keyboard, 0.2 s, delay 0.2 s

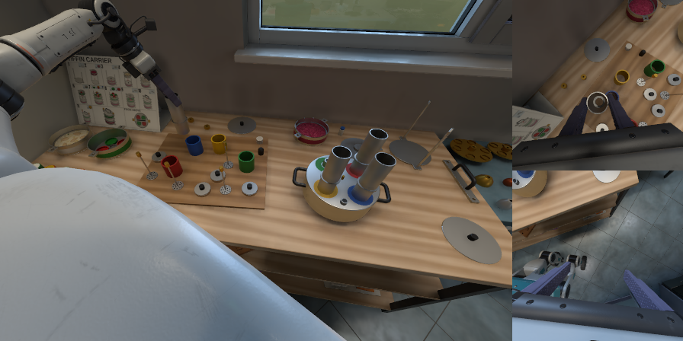R 400 253 -123, 0 100 0, 81 0 -59, 128. L -287 335 624, 28 93 24, 65 0 -76, 47. Base. Head 36 49. Camera 558, 0 75 66, 100 0 0

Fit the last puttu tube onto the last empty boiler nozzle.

L> d44 r5 s15 x10
